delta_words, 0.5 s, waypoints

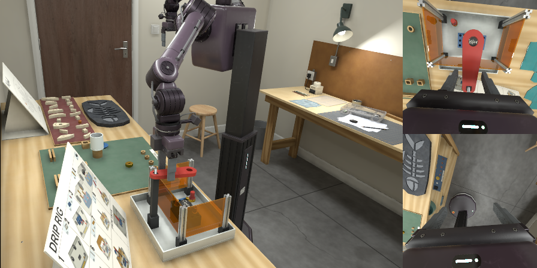R -162 262 1954, 0 100 0, 58 0 82, 110. L -64 462 804, 0 100 0, 48 0 -87, 55. Base. Camera 655, 3 39 92, 100 -8 0

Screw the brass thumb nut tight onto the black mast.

R right 0 tipaway 0 L left 9 up 34 away 19 tipaway 0 close 11 B500500500
